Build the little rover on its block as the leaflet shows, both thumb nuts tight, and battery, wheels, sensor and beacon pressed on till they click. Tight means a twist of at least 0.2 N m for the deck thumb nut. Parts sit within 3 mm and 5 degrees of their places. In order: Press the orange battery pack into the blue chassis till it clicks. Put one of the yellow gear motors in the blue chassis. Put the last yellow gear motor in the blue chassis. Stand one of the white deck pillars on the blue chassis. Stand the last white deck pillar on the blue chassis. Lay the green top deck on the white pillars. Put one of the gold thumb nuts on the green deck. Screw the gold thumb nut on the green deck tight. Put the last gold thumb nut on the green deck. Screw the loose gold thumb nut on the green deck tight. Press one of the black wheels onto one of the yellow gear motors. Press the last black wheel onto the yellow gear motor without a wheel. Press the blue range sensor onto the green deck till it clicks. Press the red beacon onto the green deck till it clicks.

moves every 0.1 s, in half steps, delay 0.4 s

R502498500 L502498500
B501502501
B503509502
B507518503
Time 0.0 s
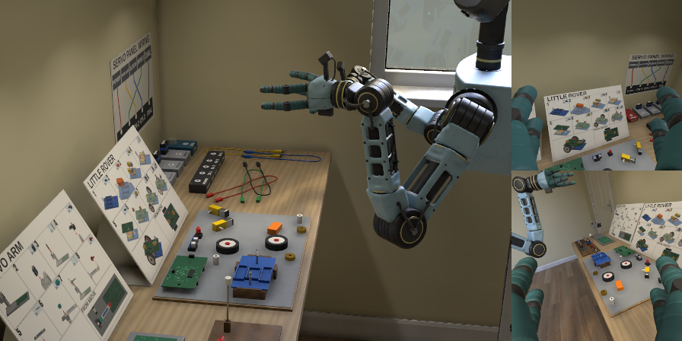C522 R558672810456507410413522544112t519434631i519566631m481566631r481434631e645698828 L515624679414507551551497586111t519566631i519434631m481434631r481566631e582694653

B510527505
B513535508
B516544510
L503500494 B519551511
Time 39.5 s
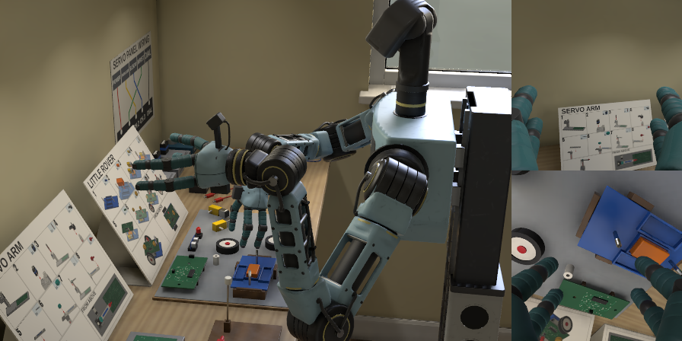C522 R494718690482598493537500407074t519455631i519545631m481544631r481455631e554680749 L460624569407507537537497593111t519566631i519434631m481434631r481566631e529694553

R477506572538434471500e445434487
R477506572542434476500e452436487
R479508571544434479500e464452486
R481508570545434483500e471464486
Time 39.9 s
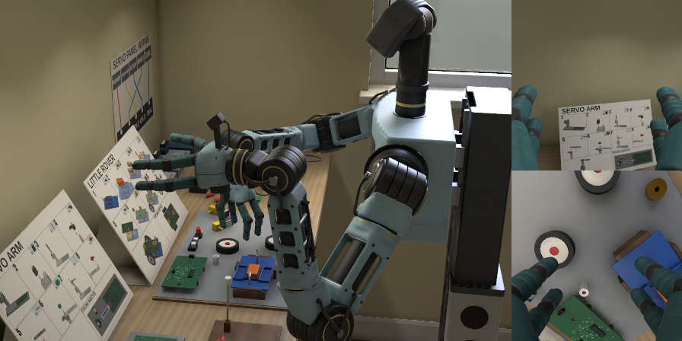C522 R491720703506600505569500428074t519455631i519545631m481544631r481455631e547674748 L460624569407507537537497593111t519566631i519434631m481434631r481566631e529694553

R481510567545434488500
R483510566549432493500
R486512564549432497500
R488514562550432502500
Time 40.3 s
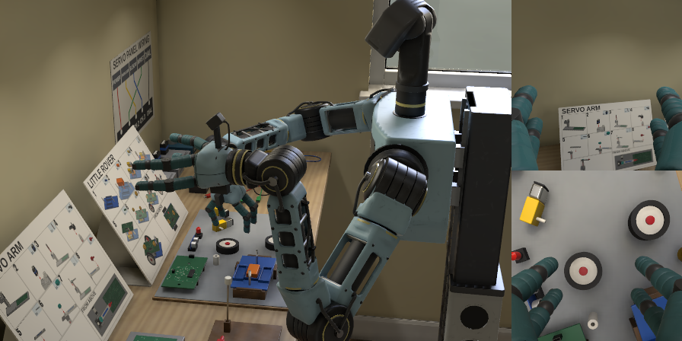C522 R486721717514593534593499462074t519455631i519545631m481544631r481455631e538663745 L460624569407507537537497593111t519566631i519434631m481434631r481566631e529694553

R489514561548432506500
R491516560547432508500
R492516562546432514500
R494516561544432518500
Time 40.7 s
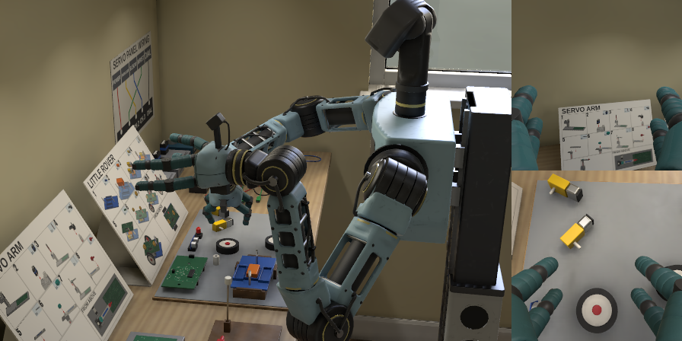C522 R483723727504582557600500494074t519455631i519545631m481544631r481455631e538661745 L460624569407507537537497593111t519566631i519434631m481434631r481566631e529694553

R496516557538436520500
R498514550534444520500
R501512536524458517500
R503508522515472511500
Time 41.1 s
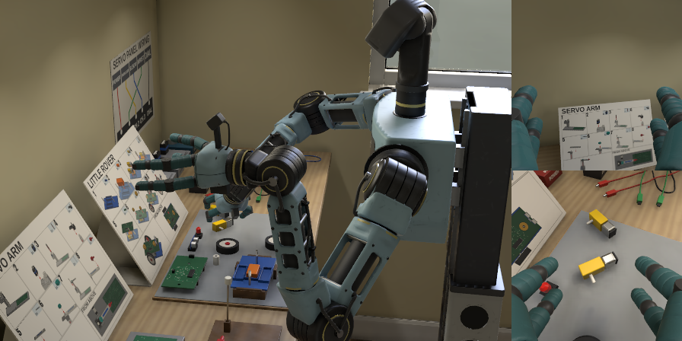C522 R480725739472561574593500536074t519455631i519545631m481545631r481455631e543659751 L460624569407507537537497593111t519566631i519434631m481434631r481566631e529694553

R502504510
hold
R503500500501498502500
hold
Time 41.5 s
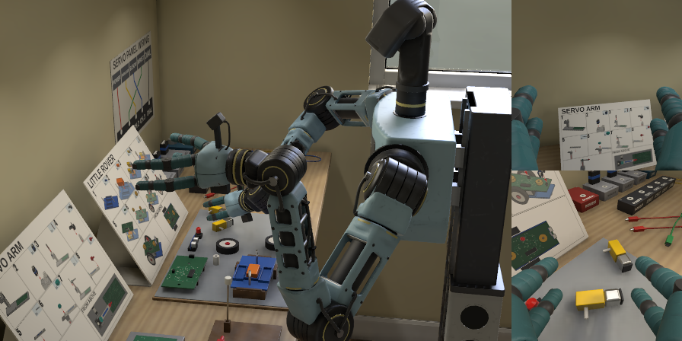C522 R479726746447545572580500560074t519455631i519545631m481545631r481455631e549659756 L460624569407507537537497593111t519566631i519434631m481434631r481566631e529694553

hold
hold
R500516500
R500532500500498500500
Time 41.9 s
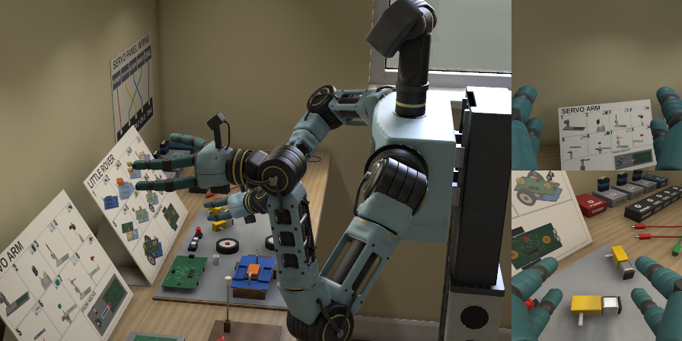C522 R479727748441541570576500565074t519455631i519545631m481545631r481455631e550659757 L460624569407507537537497593111t519566631i519434631m481434631r481566631e529694553

R500546500
R500546500498498501500
R502532499
R502516499
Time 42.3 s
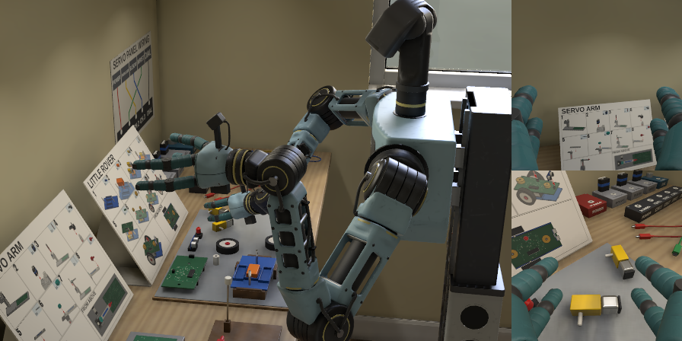C522 R479728748441541570576500565074t519455631i519545631m481545631r481455631e550659757 L460624569407507537537497593111t519566631i519434631m481434631r481566631e529694553

hold
Rt500505500i500496500m500495500r500505500
hold
Rt500505500i500496500m500495500
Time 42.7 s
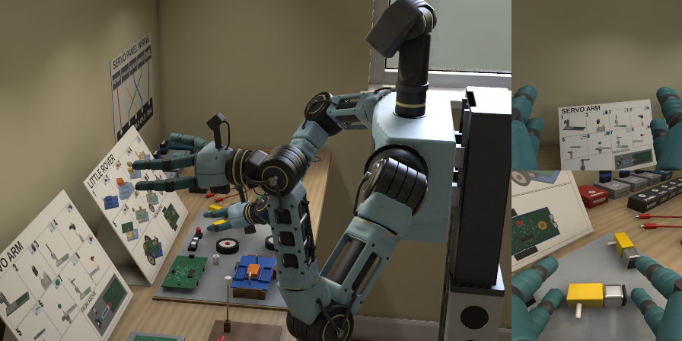C522 R479735747440541569576500565074t519455631i519545631m481545631r481455631e549663754 L460624569407507537537497593111t519566631i519434631m481434631r481566631e529694553

Rt500505500i500495500m500495500r500505500
Rt500505500m500495500r500505500
Ri500495500
Rm500496500r500504500
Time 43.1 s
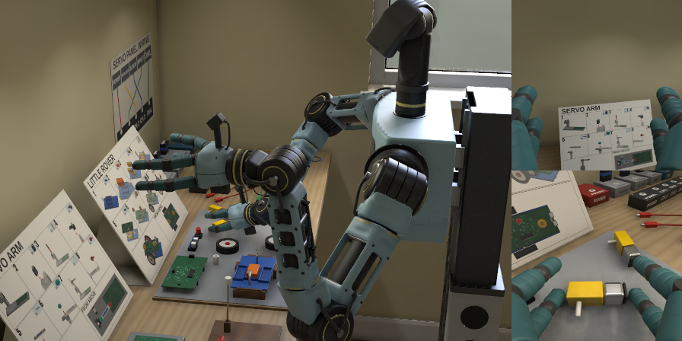C522 R479735747440541569576500565067t519459631i519543631m481541631r481459631e549663754 L460624569407507537537497593111t519566631i519434631m481434631r481566631e529694553

Rt500507499i500488499m500487499r500513499
Rt500512498i500481497m500479496r500521496
Rt500499500i500501500m500499500r500502500
Rm500499500
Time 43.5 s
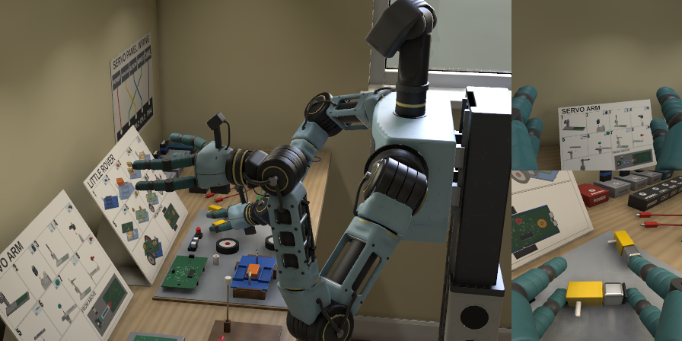C522 R479735748440541569576500565057t519464631i519538631m481538631r481462631e549663754 L460624569407507537537497593111t519566631i519434631m481434631r481566631e529694553

Rt500492501i500510501
hold
Rm500497500r500503499
hold
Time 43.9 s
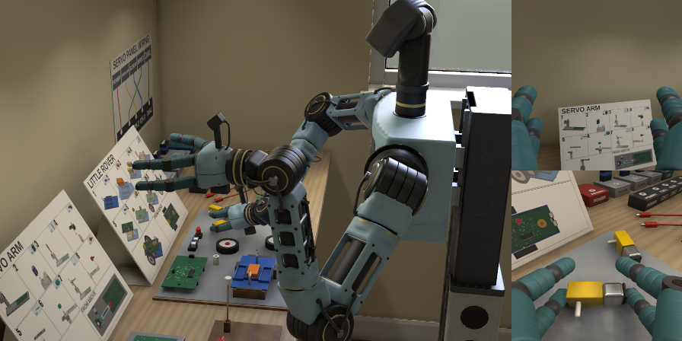C522 R479735748440541569576500565047t519467631i519531631m481538631r481462631e549663754 L460624569407507537537497593111t519566631i519434631m481434631r481566631e529694553

R502490499500506500500
R502474499498516497500m500496499
R502466499492532496500r500504500
R502470496487552492500m500495499
R502480496483568493500
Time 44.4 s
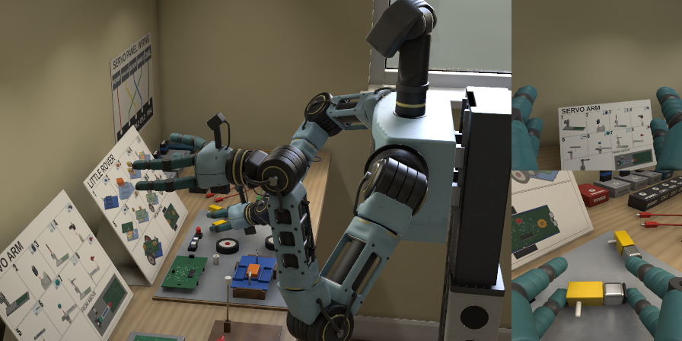C522 R479735748440541569576500565055t519464631i519535631m481538631r481462631e549663754 L460624569407507537537497593111t519566631i519434631m481434631r481566631e529694553

R504490495480576492500m500495500r500505500
R505494494478580493500
R508496494477580494500
R508496494477582499500m500495500r500506500
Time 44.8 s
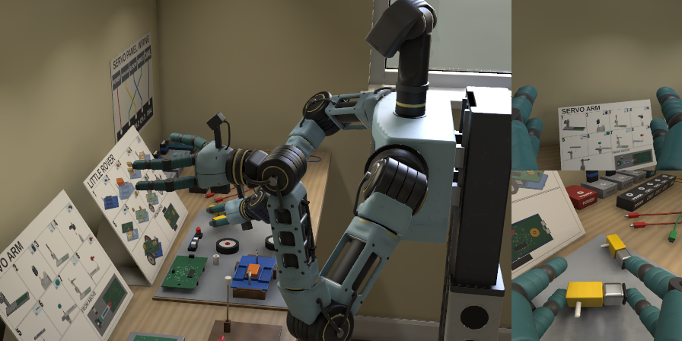C522 R479731748451544575584501554055t519464631i519536631m481537631r481462631e547662753 L460624569407507537537497593111t519566631i519434631m481434631r481566631e529694553

R511498495477580502500m500494500
R509498496476580504500
R512498496477580506500r500506500
R512498496477580509500
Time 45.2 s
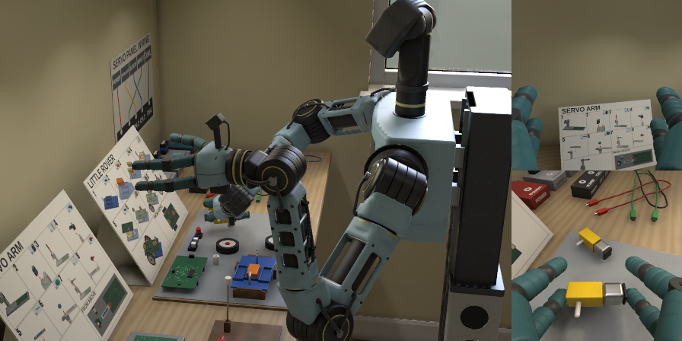C522 R480731747493557582600501508055t519464631i519536631m481537631r481463631e538666744 L460624569407507537537497593111t519566631i519434631m481434631r481566631e529694553

R512498496479580512500r500507500
R514500495480578514500m500493500r500507499
R514500495484578516500
R515500494485578518500r500507499
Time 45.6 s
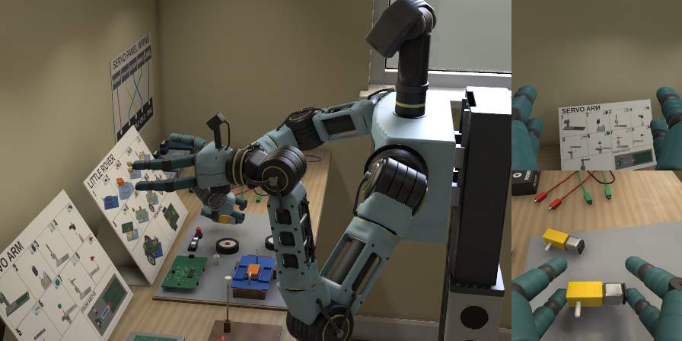C522 R482731747527567569593501463055t519464631i519536631m481537631r481463631e534668737 L460624569407507537537497593111t519566631i519434631m481434631r481566631e529694553

R515498494487580519500r500507499
R516498491488580521500m500492499
R516498491491580521500
R516500491493580522500r500508499
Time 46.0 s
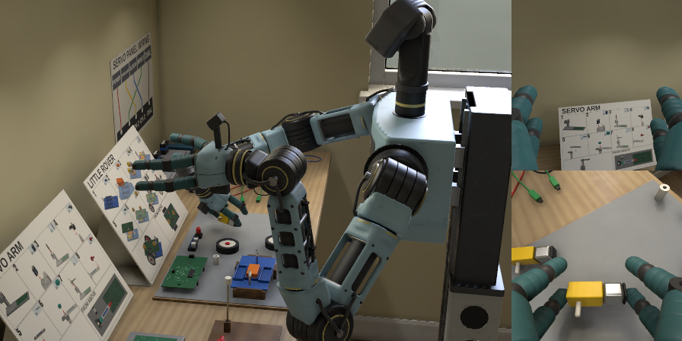C522 R485731745548576544567501426055t519464631i519536631m481537631r481463631e532669733 L460624569407507537537497593111t519566631i519434631m481434631r481566631e529694553

R515500490496580522500m500492499
R515500490499580523500
R514500488502580523500m500491499e556512551
R512500486504580524500e558512552
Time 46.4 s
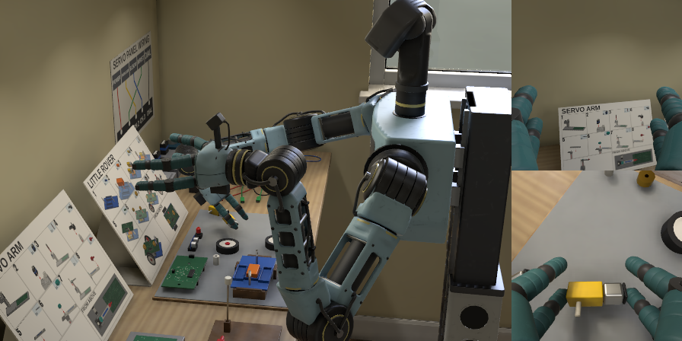C522 R487731743552584516528501404055t519464631i519536631m481537631r481463631e534669737 L460624569407507537537497593111t519566631i519434631m481434631r481566631e529694553

R511500485506580523500
R511500485508580521500
R510500483509580520500r500509500
R508502484511578519500
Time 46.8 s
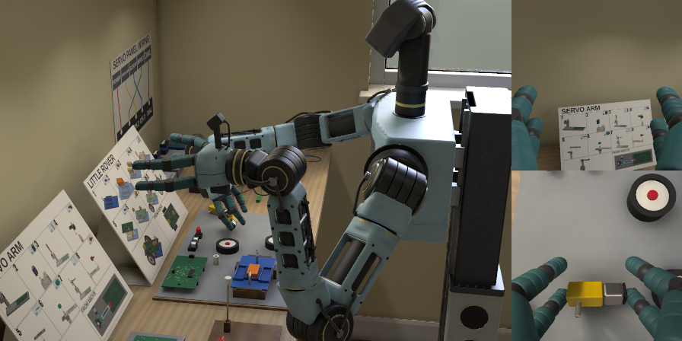C522 R489732741543590494483501401055t519464631i519536631m481537631r481463631e543672745 L460624569407507537537497593111t519566631i519434631m481434631r481566631e529694553

R506502484513578518500
R503502483516580516500m500490498
R503502483518580515500r500510499
R503502483521580512500
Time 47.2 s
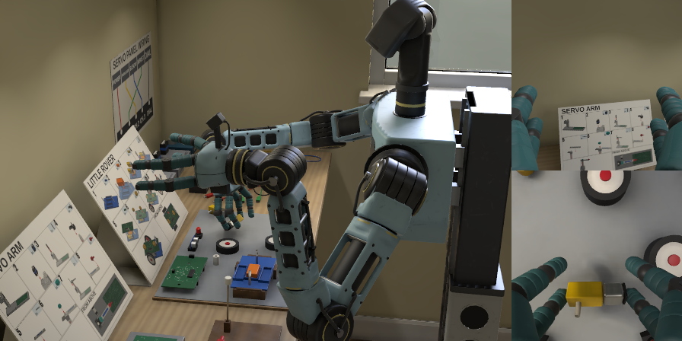C522 R490732738526595483442501419055t519464631i519536631m481537631r481463631e553674752 L460624569407507537537497593111t519566631i519434631m481434631r481566631e529694553

R500500486521580509500m500490499
R498500487522580507500r500510498
R496502488521580505500r500511498
R496502488521580502500
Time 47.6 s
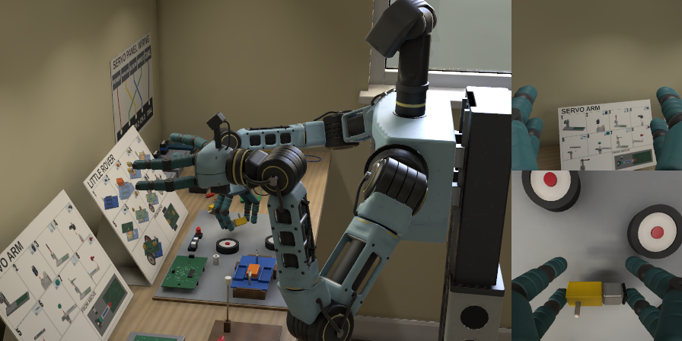C522 R490732736509598485412501452055t519464631i519536631m481536631r481463632e561675756 L460624569407507537537497593111t519566631i519434631m481434631r481566631e529694553

R496502491522580499500
R497502492520572498500
R497502495518560497500
R498500497513544498500m500489499e480502489
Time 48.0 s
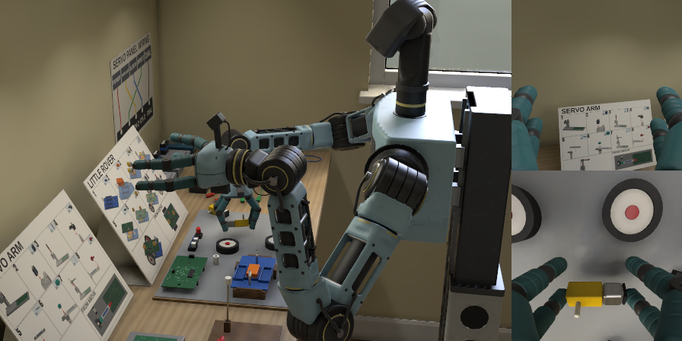C522 R489733734501600493401501490055t519464631i519536631m481537631r481463631e563676756 L460624569407507537537497593111t519566631i519434631m481434631r481566631e529694553

R500500497509528499500
R502504499506516498500
R502514499
R503522500m500488500r500511499
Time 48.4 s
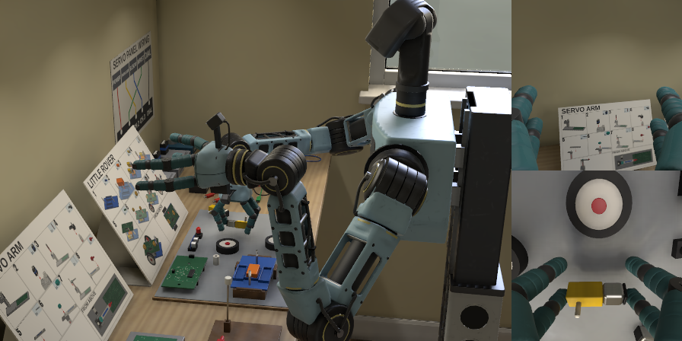C522 R488733733502600505406500534055t519464631i519536631m481537631r481463631e560679753 L460624569407507537537497593111t519566631i519434631m481434631r481566631e529694553

R503528500
R503524500
Rm500488499
hold
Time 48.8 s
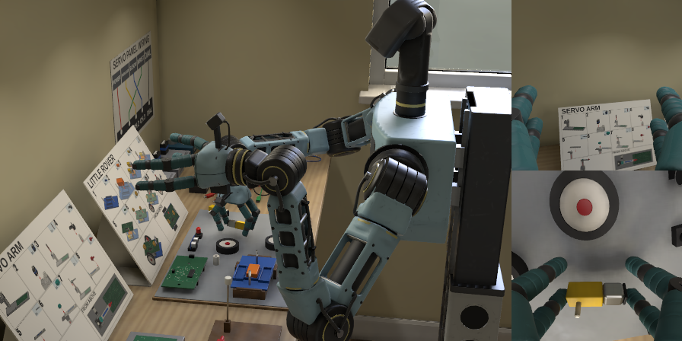C522 R488735733504600508410500543055t519464631i519536631m481537631r481463631e559679752 L460624569407507537537497593111t519566631i519434631m481434631r481566631e529694553

Rr500512498
Rm500488498
hold
Rt500494500i500507500m500494499r500506500
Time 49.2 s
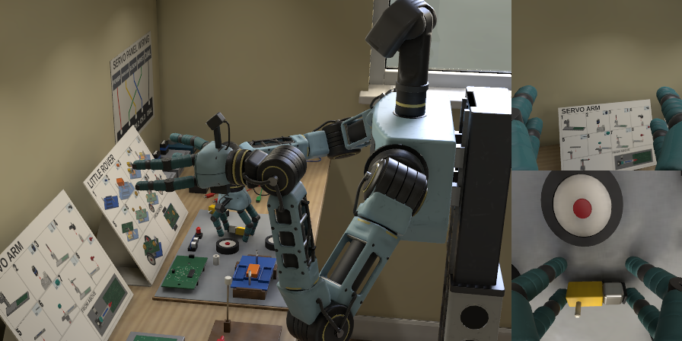C522 R488738733504600508410500543055t519464631i519536631m481537632r481463631e559680752 L460624569407507537537497593111t519566631i519434631m481434631r481566631e529694553

Rt500491500i500509500m500498499r500501500
Rm500499500r500500501
Ri500505500m500501500r500499500
Rm500502500r500498500
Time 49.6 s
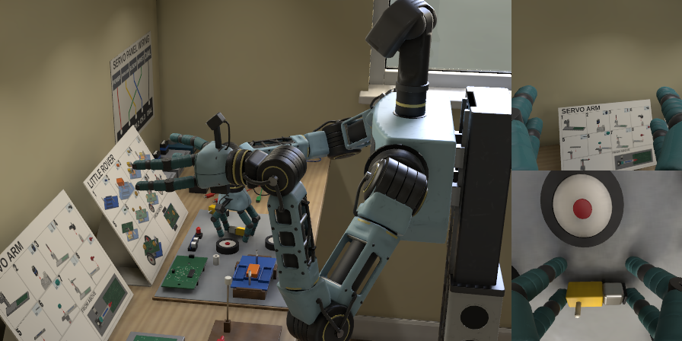C522 R488738733504600508410500543056t519464631i519536631m481537631r481463631e559680752 L460624569407507537537497593111t519566631i519434631m481434631r481566631e529694553

Rm500503500r500497500
Rm500504500r500496500
Rm500505500r500495500
R500498500498500501500m500505500
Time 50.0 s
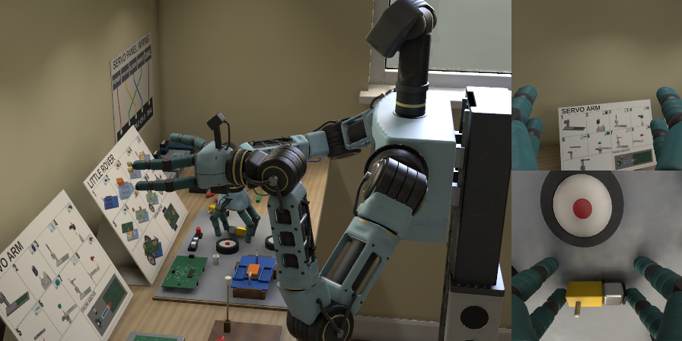C522 R488738733504600508410500543073t519455631i519544631m481538631r481461631e559680752 L460624569407507537537497593111t519566631i519434631m481434631r481566631e529694553

R501494502486500508500r500497500
R503490505470500513500
R506488508454500522500
R508486511444500527500
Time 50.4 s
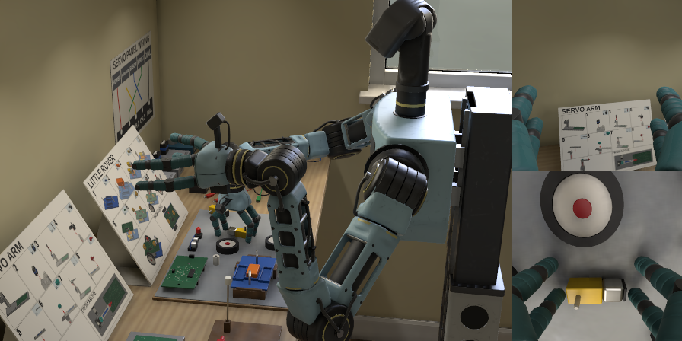C522 R488738733504600508410500543073t519455631i519544631m481542631r481457631e559680752 L460624569407507537537497593111t519566631i519434631m481434631r481566631e529694553

R509488513436500530500
R508488514433500533500
R508490514431502534500
R507492517432502535500
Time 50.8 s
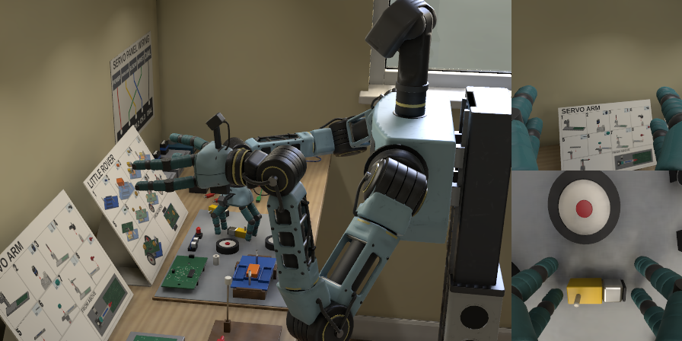C522 R488737733494599488410500543073t519455631i519545631m481545631r481456631e566679756 L460624569407507537537497593111t519566631i519434631m481434631r481566631e529694553

R508494519432502535500
R508496519432502535500
R507496517434502534500
R508500514437500532500
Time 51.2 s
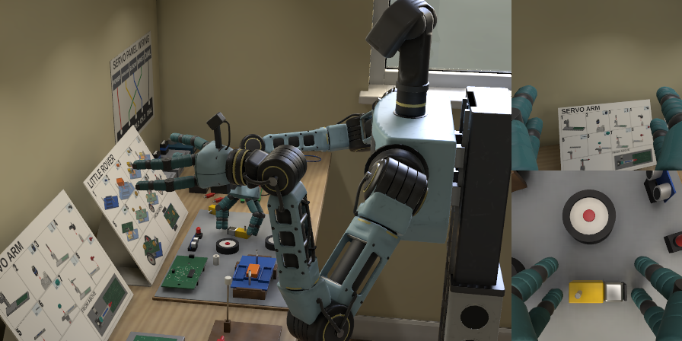C522 R489736734480588457410501543073t519455631i519545631m481545631r481455631e575678759 L460624569407507537537497593111t519566631i519434631m481434631r481566631e529694553

R506500513450500526500
R505500507462500519500
R504500502
R503500500489500505500
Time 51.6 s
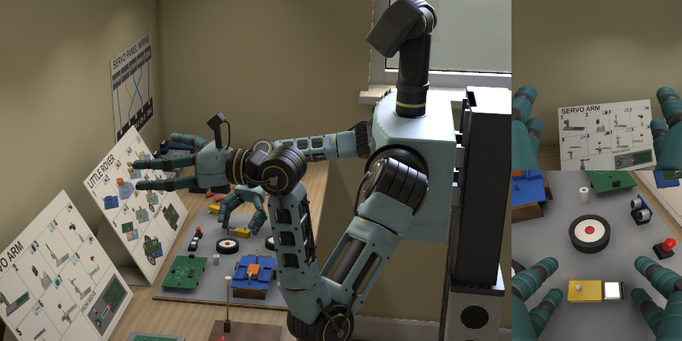C522 R490734737465557426410500543073t519455631i519545631m481545631r481455631e580684756 L460624569407507537537497593111t519566631i519434631m481434631r481566631e529694553

R502498499497500502500
hold
hold
hold
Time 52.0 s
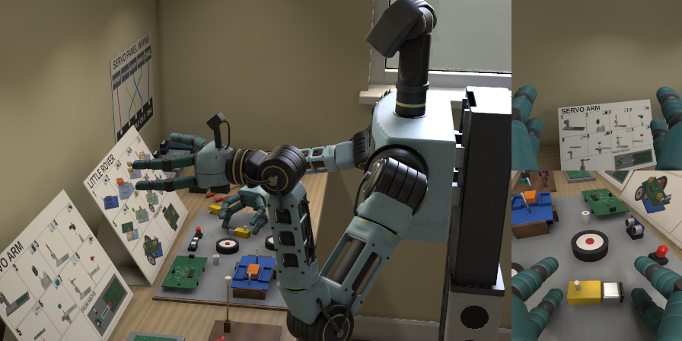C522 R490734738461541418410500543073t519455631i519545631m481545631r481455631e578688752 L460624569407507537537497593111t519566631i519434631m481434631r481566631e529694553

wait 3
R501506494
R501510492498500501500t500505500i500495500m500495500r500504500
R501510492
Rt500505500r500504500
Rt500505500i500495500m500495500r500504500
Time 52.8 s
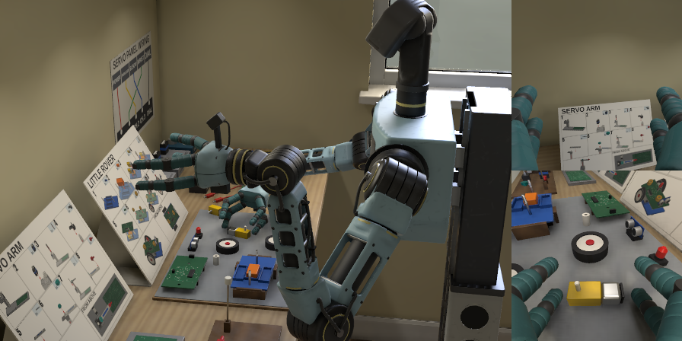C522 R490734738460541418410500543073t519455631i519545631m481545631r481455631e578688752 L460624569407507537537497593111t519566631i519434631m481434631r481566631e529694553

Rt500504500i500495500m500495500r500505500
Rt500501500i500499500m500499500r500501500
Rt500507499i500489499m500489499r500511499
Rt500514498i500479496m500479496r500521496
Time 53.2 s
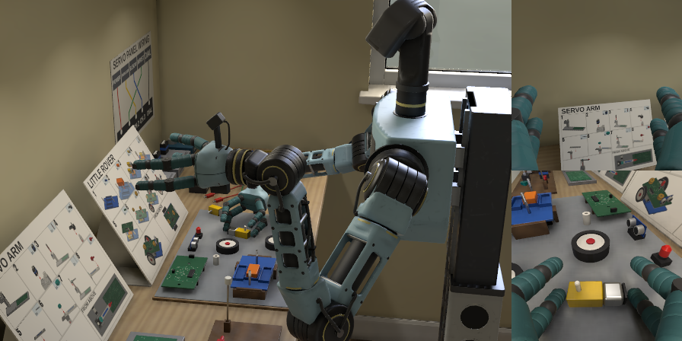C522 R490736737460540417410500543064t519460631i519540631m481541631r481459631e578689752 L460624569407507537537497593111t519566631i519434631m481434631r481566631e529694553

Rt500517497i500474494m500473494r500527494
Rt500495501i500506501m500499500r500501500
hold
Rt500488502r500501500
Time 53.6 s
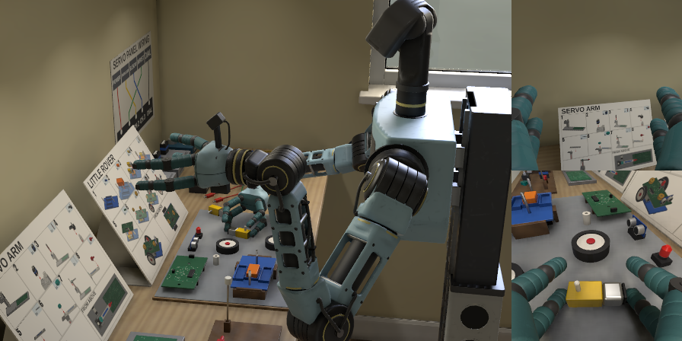C522 R490736737460540417410500543045t519468630i519530630m481536631r481463631e578689752 L460624569407507537537497593111t519566631i519434631m481434631r481566631e529694553

hold
Rr500503500
hold
R500486497502502499500r500504500
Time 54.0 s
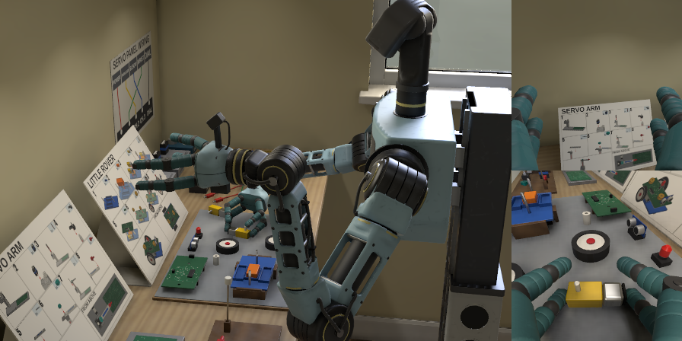C522 R490736737460540417410500543048t519466631i519530631m481537631r481462631e578689752 L460624569407507537537497593111t519566631i519434631m481434631r481566631e529694553

R500462490505506497500m500497500
R499452471518516490500r500505500
R500456441532530480500m500496500
R500468412545542471500
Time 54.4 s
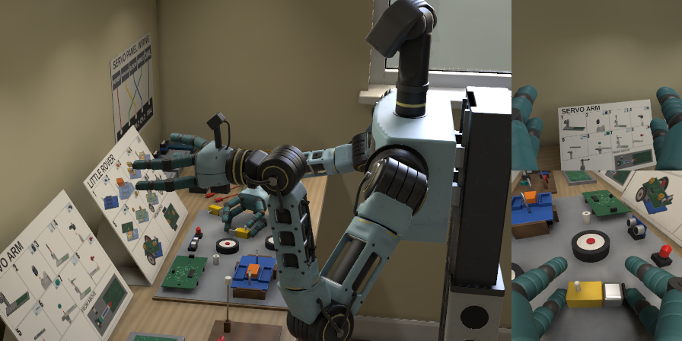C522 R490735737460540418410500543055t519464631i519535631m481538631r481462631e578688752 L460624569407507537537497593111t519566631i519434631m481434631r481566631e529694553

R499476394550548463500
R498480386547550459500m500495500r500505500
R495482389543552457500
R491482394542554456500
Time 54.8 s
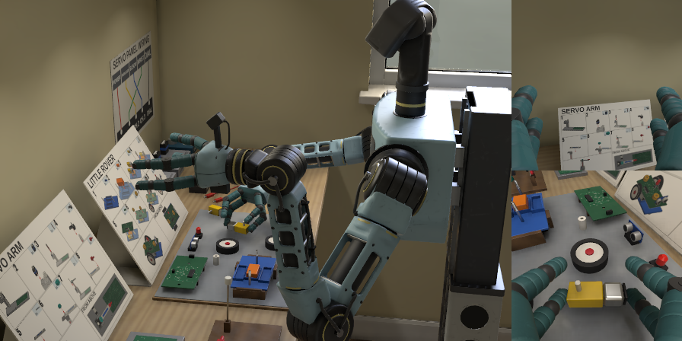C522 R489730732456553427415501552056t519464631i519536631m481538631r481463631e585685755 L460624569407507537537497593111t519566631i519434631m481434631r481566631e529694553

R489484400542558451500m500494499r500505499
R485484405539558448500
R484486408534558444500r500506499
R486486407529556440500m500494499
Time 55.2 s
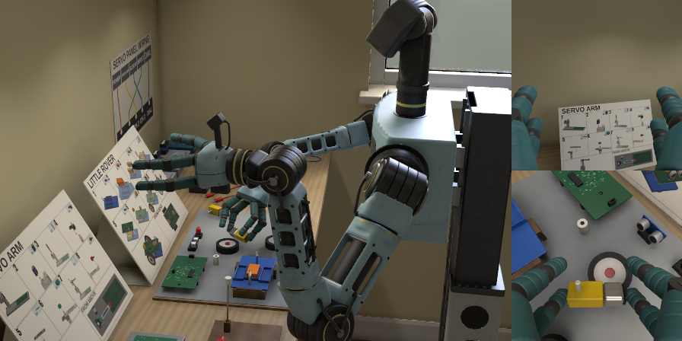C522 R489728714456579457432502573056t519464631i519536631m481538631r481463631e587675761 L460624569407507537537497593111t519566631i519434631m481434631r481566631e529694553

R491488406524556437500
R492490405520554435500m500493500e354490383
R496492407515554431500e365462395
R497492412509552433500e381442407
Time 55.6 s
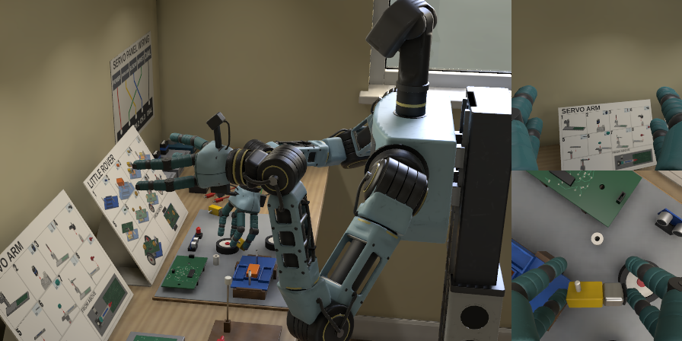C522 R487727698477597489463502593056t519464631i519536631m481537631r481463631e561688747 L460624569407507537537497593111t519566631i519434631m481434631r481566631e529694553

R499492418504550436500r500507500e401436415
R499494432501544446500m500492499e425442428
R499494450498534460500e451458444
R501496470497522475500e473476465
